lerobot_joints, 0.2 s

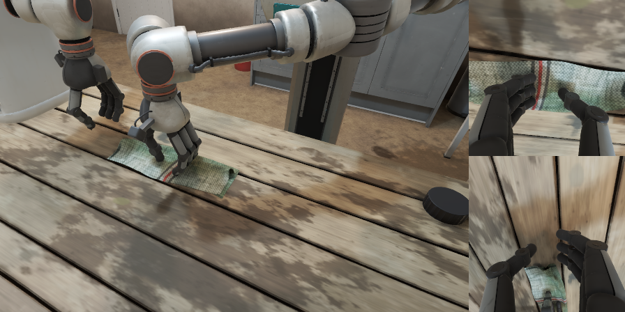R joints -57 141 24 84 -53 54 20, 590 -363 49, 0 0 -100, -100 5 0, 32, tips 0 -26 145, 23 24 147, 0 24 146, -23 24 147. L joints 83 -18 -91 30 -94 85 -38, 606 -152 19, 0 0 -100, 7 -100 0, 36, tips 0 28 145, 23 -26 146, 0 -26 147, -23 -26 146. Torso joints 508. Base. Camera 965 176 402, -70 -35 -62, -46 89 2
{"right_j1.pos": -57.4, "right_j2.pos": 141.3, "right_j3.pos": 23.5, "right_j4.pos": 84.0, "right_j5.pos": -53.3, "right_j6.pos": 53.8, "right_j7.pos": 20.4, "right_grip.pos": 26, "right_thumb_x.pos": 0.0, "right_thumb_y.pos": -26.3, "right_thumb_z.pos": 145.0, "right_index_x.pos": 23.0, "right_index_y.pos": 23.9, "right_index_z.pos": 146.5, "right_middle_x.pos": 0.0, "right_middle_y.pos": 23.8, "right_middle_z.pos": 146.4, "right_ring_x.pos": -23.0, "right_ring_y.pos": 24.0, "right_ring_z.pos": 146.7, "left_j1.pos": 83.2, "left_j2.pos": -18.2, "left_j3.pos": -91.4, "left_j4.pos": 29.6, "left_j5.pos": -93.7, "left_j6.pos": 84.9, "left_j7.pos": -37.9, "left_grip.pos": 29, "left_thumb_x.pos": 0.0, "left_thumb_y.pos": 27.7, "left_thumb_z.pos": 144.9, "left_index_x.pos": 23.0, "left_index_y.pos": -25.9, "left_index_z.pos": 146.5, "left_middle_x.pos": 0.0, "left_middle_y.pos": -26.1, "left_middle_z.pos": 146.7, "left_ring_x.pos": -23.0, "left_ring_y.pos": -25.5, "left_ring_z.pos": 146.3, "t1.pos": 507.9, "forward.pos": 0.0, "left.pos": 0.0, "turn_left.pos": 0.0}

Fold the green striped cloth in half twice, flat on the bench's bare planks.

{"right_j1.pos": -57.5, "right_j2.pos": 141.3, "right_j3.pos": 23.6, "right_j4.pos": 83.9, "right_j5.pos": -53.3, "right_j6.pos": 53.9, "right_j7.pos": 20.3, "right_grip.pos": 26, "right_thumb_x.pos": 0.0, "right_thumb_y.pos": -25.9, "right_thumb_z.pos": 144.9, "right_index_x.pos": 23.0, "right_index_y.pos": 24.4, "right_index_z.pos": 146.2, "right_middle_x.pos": 0.0, "right_middle_y.pos": 23.9, "right_middle_z.pos": 146.4, "right_ring_x.pos": -23.0, "right_ring_y.pos": 24.5, "right_ring_z.pos": 146.8, "left_j1.pos": 83.1, "left_j2.pos": -18.3, "left_j3.pos": -91.5, "left_j4.pos": 29.4, "left_j5.pos": -93.7, "left_j6.pos": 84.8, "left_j7.pos": -38.0, "left_grip.pos": 29, "left_thumb_x.pos": 0.0, "left_thumb_y.pos": 27.7, "left_thumb_z.pos": 144.4, "left_index_x.pos": 23.0, "left_index_y.pos": -26.4, "left_index_z.pos": 146.5, "left_middle_x.pos": 0.0, "left_middle_y.pos": -26.1, "left_middle_z.pos": 146.1, "left_ring_x.pos": -23.0, "left_ring_y.pos": -25.6, "left_ring_z.pos": 146.3, "t1.pos": 507.8, "forward.pos": 0.0, "left.pos": 0.2, "turn_left.pos": 0.0}
